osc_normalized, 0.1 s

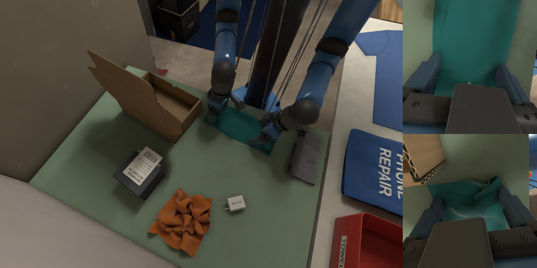R 448 -85 15, 0 -4 -100, -100 10 0, 94. L 467 93 19, -4 -42 -91, -100 10 0, 94. Base. Camera 889 78 702, -41 -23 -88, -45 89 -2

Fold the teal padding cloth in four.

[0.028, 0.007, 0.000, -0.008, 0.001, 0.056, -0.99, -0.011, 0.008, -0.003, -0.002, 0.000, 0.056, -1.00, 0.000, 0.000, 0.000]
